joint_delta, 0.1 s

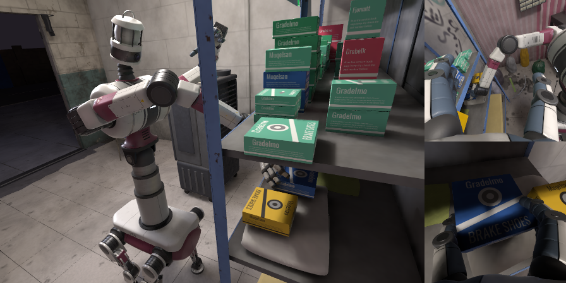R joints 114 -15 28 63 -100 -50 -167, 763 -41 110, 78 -30 -56, -27 -95 14, 126, tips 0 -71 146, 23 48 148, 0 75 146, -23 76 145. L joints 143 76 85 112 -19 -59 33, 361 184 530, 18 -95 -25, -90 -6 -42, 126, tips 0 76 145, 23 -74 147, 0 -74 147, -23 -74 147. Torso joints 263. Camera 873 -720 523, -46 80 -39, 88 47 -8

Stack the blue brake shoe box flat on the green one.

R534508485575445536553487t500522505i500500500m500484505r500484505 L501501500501500500501500
